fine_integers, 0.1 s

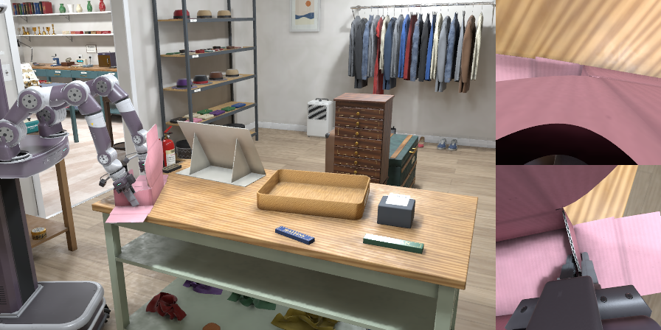R 501 -122 800, 43 0 -90, 1 -100 0, 15. L 513 124 797, 14 0 -99, 0 -100 0, 7. Base. Camera 1036 -1930 1514, -3 95 -30, 100 3 -2
50144,-12242,79998,-30620,-129,-6902,1548,51323,12408,79667,-31317,-13,-2183,722,0,0,0

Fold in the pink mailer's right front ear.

50792,-12189,79744,-30571,-377,-6880,1548,51378,12494,79072,-31274,23,-2195,789,7,6,3
